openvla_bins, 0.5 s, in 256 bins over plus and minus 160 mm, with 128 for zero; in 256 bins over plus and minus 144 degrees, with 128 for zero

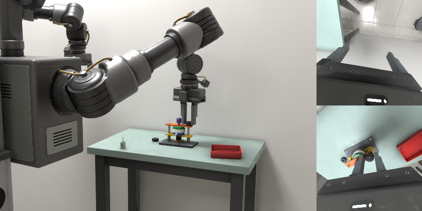R 111 57 1440, 0 99 16, 81 10 -58, 29. L -330 -94 1636, -1 99 16, -88 -8 48, 110. Base. Camera 379, 1 -99 -16

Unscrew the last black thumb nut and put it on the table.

128 128 127 128 184 137 67 128 128 128 128 128 128 255 128 128 128
